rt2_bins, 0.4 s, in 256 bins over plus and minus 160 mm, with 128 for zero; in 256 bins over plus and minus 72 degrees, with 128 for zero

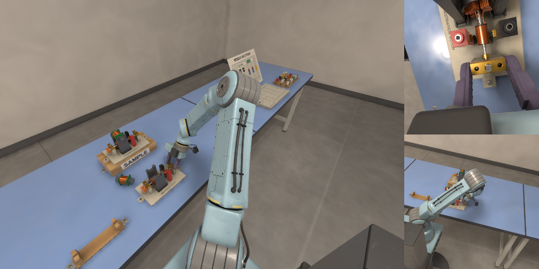R 431 -185 829, 0 51 -86, 100 1 0, 39. Base. Camera -5 121 1457, 50 -57 -65, -75 -66 0

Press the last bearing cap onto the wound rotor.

0 128 128 135 128 128 128 149 128 128 128
